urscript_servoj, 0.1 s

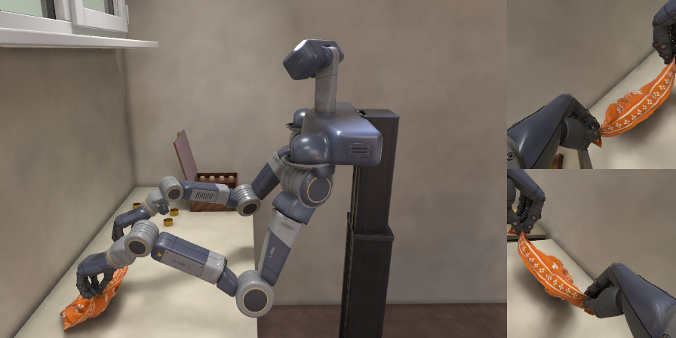R joints -3 46 -36 68 16 -55 16, 647 60 945, 22 15 -96, 88 40 26, 0, tips 15 36 125, 21 50 125, 4 50 127, -13 47 122, -27 48 110. L joints 31 33 -22 85 25 -67 -10, 621 283 944, 22 -7 -97, -97 8 -23, 0, tips 16 -37 124, 22 -50 126, 5 -46 125, -13 -47 122, -27 -49 110. Torso joints 614. Base. Camera 116 1115 1542, 10 -95 -29, -99 -11 0
servoj([-0.0538, 0.8054, -0.6309, 1.1832, 0.2759, -0.9519, 0.2716]) # right
rq_move(255) # right
set_thumb([0.015, 0.036, 0.125]) # right
set_index([0.021, 0.050, 0.125]) # right
set_middle([0.004, 0.050, 0.127]) # right
set_ring([-0.013, 0.047, 0.122]) # right
set_little([-0.027, 0.048, 0.110]) # right
servoj([0.5482, 0.5742, -0.3867, 1.4913, 0.4369, -1.1626, -0.1810]) # left
rq_move(255) # left
set_thumb([0.016, -0.037, 0.124]) # left
set_index([0.022, -0.050, 0.126]) # left
set_middle([0.005, -0.046, 0.125]) # left
set_ring([-0.013, -0.047, 0.122]) # left
set_little([-0.027, -0.049, 0.110]) # left
set_torso([0.614])
set_base([0.000, 0.000, 0.0000])

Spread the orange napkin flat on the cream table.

servoj([-0.0423, 0.8103, -0.6291, 1.2526, 0.2478, -0.9961, 0.3293]) # right
set_thumb([0.021, 0.079, 0.102]) # right
set_index([0.018, 0.026, 0.114]) # right
set_middle([0.005, 0.035, 0.119]) # right
set_ring([-0.012, 0.048, 0.122]) # right
servoj([0.5579, 0.5736, -0.3709, 1.5563, 0.4426, -1.1879, -0.1572]) # left
set_thumb([0.020, -0.077, 0.102]) # left
set_index([0.018, -0.026, 0.113]) # left
set_middle([0.005, -0.035, 0.118]) # left
set_base([0.000, 0.000, 0.0001])
